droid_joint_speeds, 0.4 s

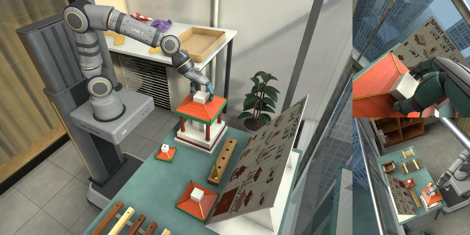R joints -49 -3 -30 117 -25 32 37, 470 118 206, 1 -1 -100, 100 0 1, 55, tips 12 5 105, 18 73 105, 3 73 105. Torso joints 466. Camera 784 -498 708, -44 62 -66, 85 52 -8

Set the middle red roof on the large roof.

[0.00, -0.10, 0.01, -0.20, 0.09, 0.27, -0.16, 0.31, 0.000, 0.000, 0.000, 0.000, 0.000, 0.000, 0.000, 0.000, 0.000, 0.000]
